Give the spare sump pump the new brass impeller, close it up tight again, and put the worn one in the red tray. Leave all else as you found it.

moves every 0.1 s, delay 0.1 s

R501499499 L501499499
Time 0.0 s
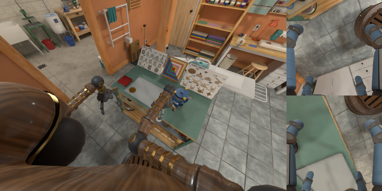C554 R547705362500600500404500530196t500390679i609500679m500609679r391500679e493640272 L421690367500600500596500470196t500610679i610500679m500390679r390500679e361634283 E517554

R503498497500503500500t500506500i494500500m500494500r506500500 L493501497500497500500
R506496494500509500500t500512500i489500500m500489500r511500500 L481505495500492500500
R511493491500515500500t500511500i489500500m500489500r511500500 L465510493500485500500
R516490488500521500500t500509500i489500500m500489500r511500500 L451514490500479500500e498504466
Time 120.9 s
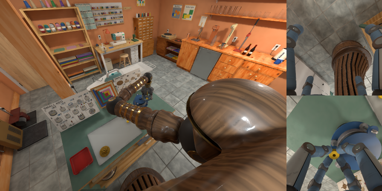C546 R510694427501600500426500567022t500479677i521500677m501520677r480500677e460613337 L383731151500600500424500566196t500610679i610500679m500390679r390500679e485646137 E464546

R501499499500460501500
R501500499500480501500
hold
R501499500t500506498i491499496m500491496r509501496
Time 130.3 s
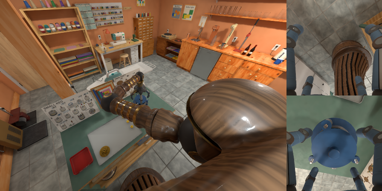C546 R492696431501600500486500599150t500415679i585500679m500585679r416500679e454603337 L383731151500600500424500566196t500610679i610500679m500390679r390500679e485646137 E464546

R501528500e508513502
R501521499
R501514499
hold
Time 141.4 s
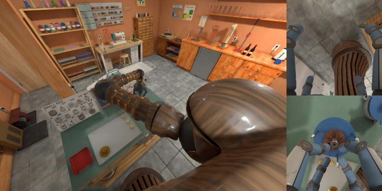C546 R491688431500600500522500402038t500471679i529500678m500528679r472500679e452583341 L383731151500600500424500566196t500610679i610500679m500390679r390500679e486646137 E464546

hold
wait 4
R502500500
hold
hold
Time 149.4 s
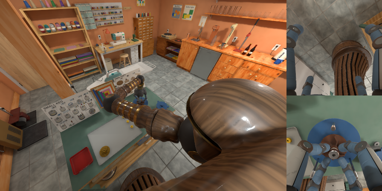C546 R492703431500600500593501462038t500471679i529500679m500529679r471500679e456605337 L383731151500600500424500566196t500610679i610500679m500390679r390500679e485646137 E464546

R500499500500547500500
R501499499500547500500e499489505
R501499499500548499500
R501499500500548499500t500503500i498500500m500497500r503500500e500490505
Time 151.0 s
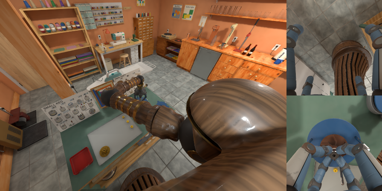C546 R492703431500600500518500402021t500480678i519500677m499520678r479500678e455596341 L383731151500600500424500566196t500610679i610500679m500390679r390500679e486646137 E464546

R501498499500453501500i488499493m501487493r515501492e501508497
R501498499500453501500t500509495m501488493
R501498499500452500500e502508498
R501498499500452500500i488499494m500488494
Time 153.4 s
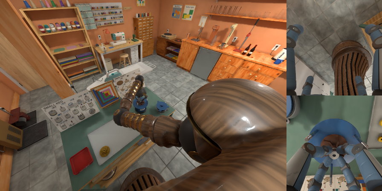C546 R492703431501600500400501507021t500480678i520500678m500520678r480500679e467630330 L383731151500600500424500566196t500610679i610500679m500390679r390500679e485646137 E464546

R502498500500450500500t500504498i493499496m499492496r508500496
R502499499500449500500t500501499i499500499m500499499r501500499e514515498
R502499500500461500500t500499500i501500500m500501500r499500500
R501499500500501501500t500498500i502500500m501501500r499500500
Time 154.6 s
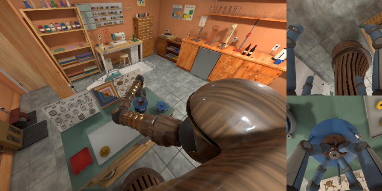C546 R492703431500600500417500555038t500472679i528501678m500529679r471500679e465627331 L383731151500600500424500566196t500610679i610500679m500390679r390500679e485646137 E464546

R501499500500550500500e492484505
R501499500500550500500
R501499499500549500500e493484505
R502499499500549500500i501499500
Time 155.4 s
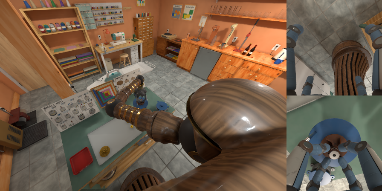C546 R492703431500600500551500586038t500471679i529500679m500529679r471500679e458613335 L383731151500600500425500566196t500610679i610500679m500390679r390500679e485646137 E464546

R501499500500548500500
R501499499500548500500
R501499499500547500500e497488505
R501499499500547500500
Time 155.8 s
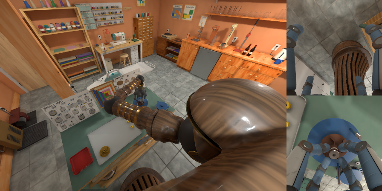C546 R492703431500600500595500530038t500471679i529500679m500529679r471500679e457608336 L383731151500600500424500566196t500610679i610500679m500390679r390500679e485646137 E464546

R501499500500547500500e498483507
R501500499500547500500e498482507
R501499500500548500500
R501499500500548500500e499491504
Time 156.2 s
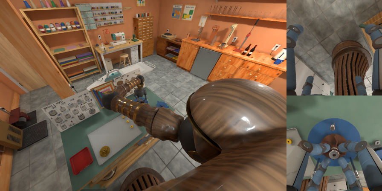C546 R492703431500600500591501459038t500471679i529500679m500529679r471500679e456601339 L383731151500600500424500566196t500610679i610500679m500390679r390500679e485646137 E464546

R501499499500547500500
R501499500500547500500e500493503
R501500499500547500500
R501500499500547500500t500503500i497500500m500497500r503500500e500489505
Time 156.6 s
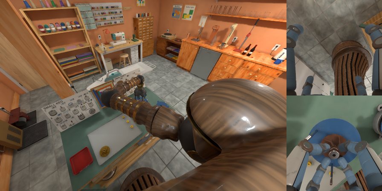C546 R492703431500600500541500409038t500471679i529500679m500529679r471500679e455597340 L383731151500600500424500566196t500610679i610500679m500390679r390500679e486646137 E464546

R501499500500548500500t500509500i492500500m500491500r509500500e501478511
R501498500500546500500t500505500i497500500m500497500r504500500e501480509
R501499499500531500500t500504498i494500497m500493497r507500497
R502500499500512499500t500503500i497500500m500496500r503500500
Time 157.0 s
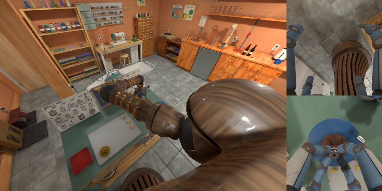C546 R492703431500600501474500404026t500478679i524500679m500523679r477500679e455590343 L383731151500600500424500566196t500610679i610500679m500390679r390500679e485646137 E464546

Rt500500501i497500501r500499500
Rt500499500i502500501m500501500r500499500
R501500499500498500500t500504497i496500497m500494496r506499496
R501500500500484501500t500507496i492501495m500490494r511500495e501510498
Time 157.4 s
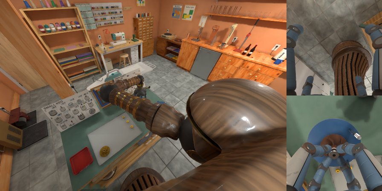C546 R492703431501600501469501405026t500477679i522500679m500522679r477500679e455590343 L383731151500600500424500566196t500610679i610500679m500390679r390500679e486646137 E464546

R501499500500465501500t500506497i494500496m500493496r509500496e501526491
R501499500500454500500t500506497i493500497m501492496r509501496
R501499499500452500500t500506497i493498496m501490495r510501495
R502499499500452500500t500507496i491498495m501488494r512502494e502509499
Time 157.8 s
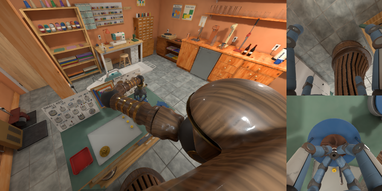C546 R492703431500600500522500402022t500479678i521501677m499521678r479500678e455598340 L383731151500600500424500566196t500610679i610500679m500390679r390500679e486646137 E464546

R502499500500452500500t500508495i489498494m501488493
R501499500500453500500t500508496i490499495
R501498499500453500500r512502493e501508497
R502498499500452501500i490498495
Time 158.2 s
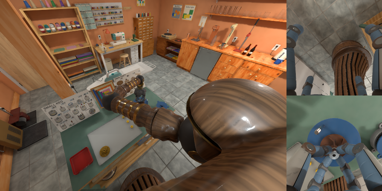C546 R492703431500600500581500442021t500479678i521500677m499520677r479500678e456602338 L383731151500600500424500566196t500610679i610500679m500390679r390500679e486646137 E464546

R502499500500452501500
R501498500500453500500e503510497
R501498499500453500500
R501499499500452500500e503511497
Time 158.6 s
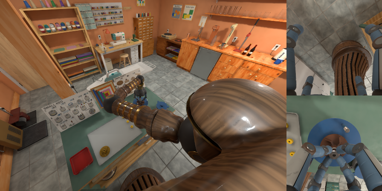C546 R492703431500600500599500510022t500479678i521500677m500520677r480500677e456606337 L383731151500600500424500566196t500610679i610500679m500390679r390500679e486646137 E464546

R501498499500452500500
R502498499500453500500m501488494r511503494
R502499500500453500500e505512498
R502499500500452500500
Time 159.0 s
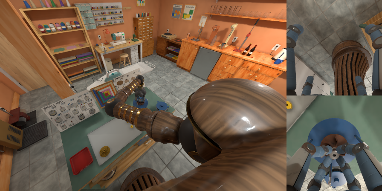C546 R492703431500600500567500574022t500479678i521500677m500520677r480500677e458612335 L383731151500600500424500566196t500610679i610500679m500390679r390500679e486646137 E464546

R502498499500451500500e505512498
R501499499500450500500
R501499500500450500500
R501499499500450500500e507513498
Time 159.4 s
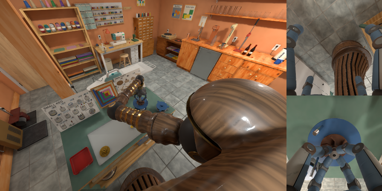C546 R492703431500600500498500600022t500480678i521500677m500521678r480501677e460618333 L383731151500600500424500566196t500610679i610500679m500390679r390500679e486646137 E464546

R502499499499450500500
R502499500499451500500
R502498499500451501500e509515497
R502498499500450501500
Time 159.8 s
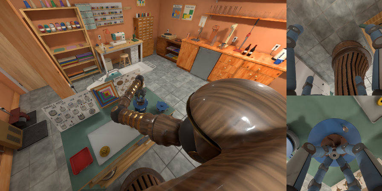C546 R492703431501600499430501571022t500480678i521500677m500521678r480501677e464625331 L383731151500600500424500566196t500610679i610500679m500390679r390500679e485646137 E464546

R502499499500450500500e510515497
R502499499500451500500
R502498499500450500500e512515497
R502499499500449501500i491498495r510501495
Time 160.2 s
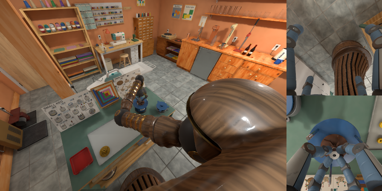C546 R492703431501600500400501503021t500480678i521500677m500521678r480501677e468632330 L383731151500600500424500566196t500610679i610500679m500390679r390500679e486646137 E464546

R502499499500448501500t500504498i496499498m500494497r505500498e514516498
R502498499500448500500t500499500i501500500m501500500r500501500
R502499499500472500500m500501500r499500500
R502499499500514501500t500498500i502500500m501502500r499501499e495494501
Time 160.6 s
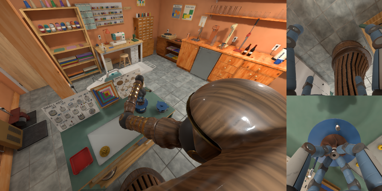C546 R492703431501600500425501434024t500479678i521500677m500522678r478501678e474639329 L383731151500600500424500566196t500610679i610500679m500390679r390500679e485646137 E464546

R501499499501543501500t500498500i503500500m501502499r499500499
R501499500500552500500t500497499i504500500m500503499r498500499e484482503
R501500500500552500500t500497500m499503500r497499500
R500499500500551500500i501500500e487482504
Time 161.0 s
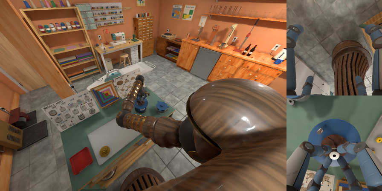C546 R492702431500600500401500489029t500476677i525500677m501525677r476502677e470635329 L383731151500600500424500566196t500610679i610500679m500390679r390500679e485646137 E464546

R501499499500550499500t500497501i502500501m500502501r498499501
R501499500500550500500i502500501m500502501r498499501e489482505
R501500500500550500500t500498501i503500501m500502501r498499501
R501499499499549500500i502500501
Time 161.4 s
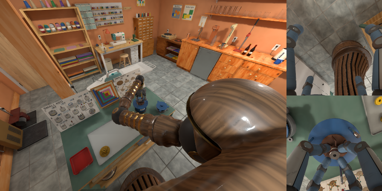C546 R492703431500600500421500562035t500473678i527500678m500527678r473501678e465627331 L383731151500600500424500566196t500610679i610500679m500390679r390500679e485646137 E464546

R501499499499549500500r498500501e492483506
R501499500500550500500t500499500m500501500
R501499500500550500500e492483505
R502499500500549499500
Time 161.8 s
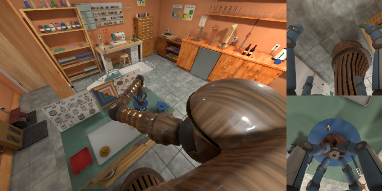C546 R492703431500600500486500599037t500472679i528500679m500528679r472500679e461620333 L383731151500600500424500566196t500610679i610500679m500390679r390500679e485646137 E464546

R501499499500549499500e494485505
R501500499500549500500
R501499500500549500500
R502499500500548500500e496486505
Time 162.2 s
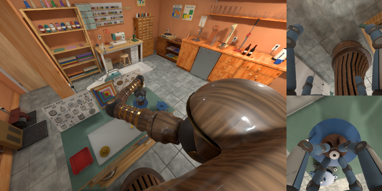C546 R492703431500600500557500582038t500471679i528500679m500529679r471500679e458614335 L383731151500600500424500566196t500610679i610500679m500390679r390500679e485646137 E464546

R501499500500547500500
R501499499500547500500
R501500499500547500500e497488503
R501499500501547500500
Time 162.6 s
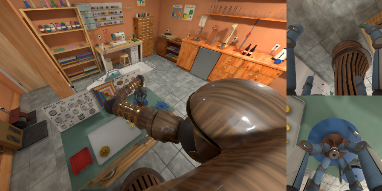C546 R492703431500600500597500523038t500471679i528500679m500529679r471500679e457608336 L383731151500600500424500566196t500610679i610500679m500390679r390500679e485646137 E464546

R501499500500548500500e497485504
R501500499500548500500e497481507
R500499500500547500500
R501499499500547500500e499489504
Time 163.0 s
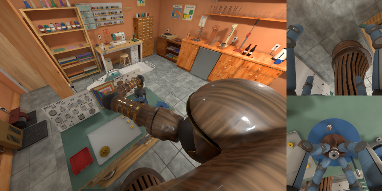C546 R492703431499600500588501452038t500471679i528500679m500529679r471500679e456601339 L383731151500600500424500566196t500610679i610500679m500390679r390500679e485646137 E464546

R502499499500547500500
R501499500500547500500
R501500499500548500500e500493504
R501499499500548500500t500506500i495500500m500495500r506500500e499484506
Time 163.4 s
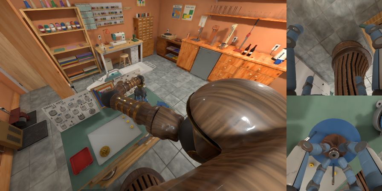C546 R492703431500600500534500406038t500471679i528500679m500529679r471500679e455598340 L383731151500600500424500566196t500610679i610500679m500390679r390500679e485646137 E464546

R501499500500547500500t500511500i489500500m500489500r511500500e501478511
R501499500500541500500t500503499i496500499m500496499r505500498
R501499500500523500500t500501500i499500500m500499500r502500500
Rt500503498i497500498m500497498r504499498
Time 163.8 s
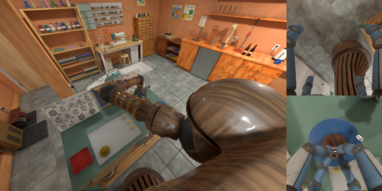C546 R492703431500600501471501404026t500477679i522500679m500523679r477501679e455590343 L383731151500600500424500566196t500610679i610500679m500390679r390500679e485646137 E464546

Rt500508497i490500496m500490496r511499496
R501499499500500500500t500508497i489500496m500489496r512499495
hold
Rt500508497i490500495m500490495r512500494
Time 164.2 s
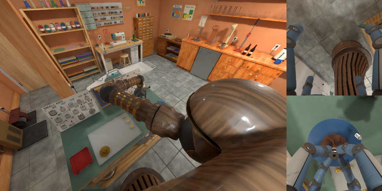C546 R492703431500600501469501405023t500479679i521500678m500521679r479500679e455590343 L383731151500600500424500566196t500610679i610500679m500390679r390500679e486646137 E464546

R501499499500494500500t500508496m500489495
R502499500500476500500i489500495r513500494e501518494
R501499500500459500500t500509495i489499494m501488494r514501493e501528490
R501499499500453500500i488498494m502486493r515501492
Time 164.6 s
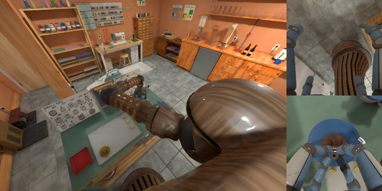C546 R492703431500600500493500400022t500480679i520501678m499521679r479500679e455594341 L383731151500600500424500566196t500610679i610500679m500390679r390500679e485646137 E464546

R501499499500452500500t500510495i486498493m502486492r516502491
R501499499500452500500e501507497
R501499499500453500500
R501499499500453500500
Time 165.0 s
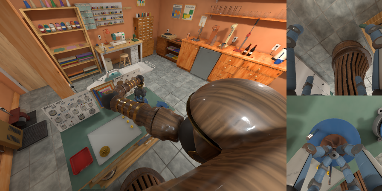C546 R492703431500600500561500421021t500480679i520500678m500520678r479500679e455600339 L383731151500600500424500566196t500610679i610500679m500390679r390500679e486646137 E464546

R502499499500452500500e502510497
R502499499500452501500
R502499499500453500500
R502499499500453500500e503511498
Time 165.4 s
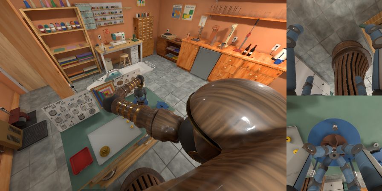C546 R492703431500600500598500482021t500479679i520500679m500520678r479500679e456605337 L383731151500600500424500566196t500610679i610500679m500390679r390500679e486646137 E464546

R502499499499452500500
R502499499499452500500
R502499499500452500500e505512498
R502499499500452501500i486498492r515503492
